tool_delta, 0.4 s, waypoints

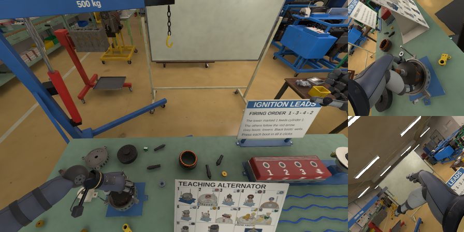R 394 202 301, -66 -6 75, 74 -25 62, 96, tips 15 -12 123, 21 106 124, 4 106 125, -13 107 122, -28 104 102. L -245 683 184, -9 100 0, -98 -9 -19, 73, tips 16 -10 125, 24 -98 126, 6 -98 125, -10 -42 56, -22 -41 51. Base. Camera 1603, 0 72 69, 100 0 0

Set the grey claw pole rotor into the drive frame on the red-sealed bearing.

R500500498500500500500 L501500500500500500503t500503500i500498500m500498500r500501501l501501501 B500500500
